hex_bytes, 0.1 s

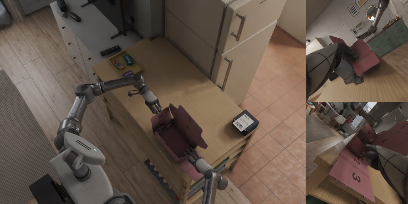R 216 1729 669, -12 92 38, -57 -38 73, 39, tips 30 105 101, 29 155 105, 5 165 110, -19 156 106. L -21 1624 975, 35 81 -47, -49 59 65, 62, tips 12 -12 134, 26 -90 136, 7 -91 135, -11 -43 71. Base. Camera 2549, -2 84 55, 100 2 0

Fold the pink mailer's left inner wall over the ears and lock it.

7EF8048007FA7BC7E6C3A800800800800800800800800800800800800800800800800800800669800800800800800800800800800800800800800800800
